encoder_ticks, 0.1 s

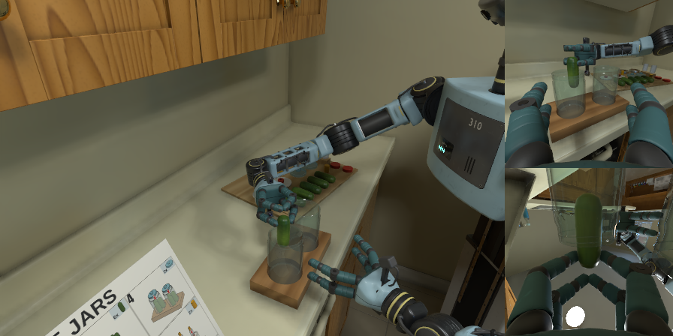R joints 54 19 -59 56 -36 76 -6, 516 35 187, -25 97 0, -97 -25 1, 23, tips 18 -19 130, 19 20 131, -19 6 127, -19 -7 127. L joints -5 73 -39 121 23 27 114, 406 129 137, 53 -85 0, -85 -53 0, 112, tips 19 66 131, 19 -66 131, -19 -66 131, -19 66 131. Torso joints 807. Base. Camera 576 637 622, 1 -89 -46, -100 0 -3
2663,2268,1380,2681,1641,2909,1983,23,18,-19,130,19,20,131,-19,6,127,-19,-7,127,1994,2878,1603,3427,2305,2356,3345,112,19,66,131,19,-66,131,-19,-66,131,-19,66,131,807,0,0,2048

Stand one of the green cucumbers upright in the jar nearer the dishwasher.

2661,2262,1378,2669,1639,2912,1974,8,18,-9,127,19,3,125,-19,2,125,-19,-3,125,1994,2878,1603,3426,2305,2357,3345,112,19,66,131,19,-66,131,-19,-66,131,-19,66,131,807,0,0,2048
